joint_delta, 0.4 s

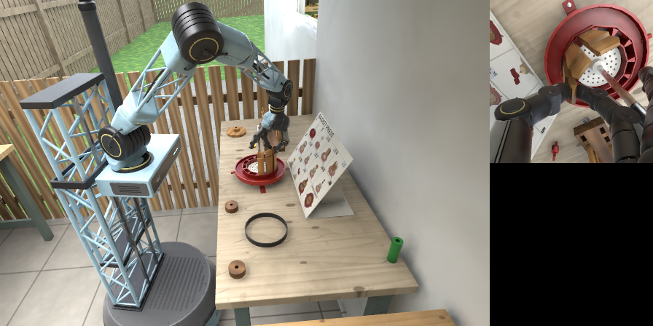R joints 19 43 58 112 -40 53 -102, 589 252 166, -9 3 -100, -94 33 9, 3, tips 0 -13 175, 30 95 176, 0 13 177, -30 95 176. Torso joints 508. Base. Camera 641 -891 829, -14 83 -54, 99 12 -6

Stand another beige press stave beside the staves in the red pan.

R500501498501499498500502t500499500i500500500m500501500r500500500 B500500500
